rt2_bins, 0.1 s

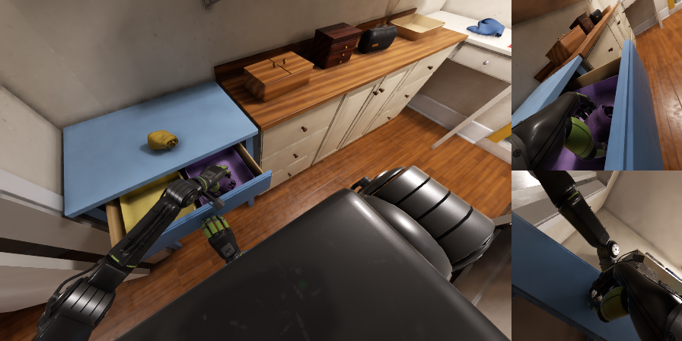R 317 19 35, 98 9 -19, 19 4 98, 3, tips 16 36 123, 23 57 125, 5 50 123, -12 52 122, -28 54 109. L 427 -98 38, 12 -16 -98, -52 83 -20, 60, tips 15 -9 125, 21 -84 125, 4 -85 125, -13 -84 123, -29 -84 111. Base. Camera 81 -37 640, 46 -29 -84, -53 -85 0

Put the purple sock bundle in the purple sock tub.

0 128 128 128 128 128 128 255 128 128 128 128 128 128 128 128 128 128 128 128 128 128 128 126 131 130 127 128 128 87 128 128 128 128 128 128 128 128 128 128 128 128 128 128 128 128 128 128
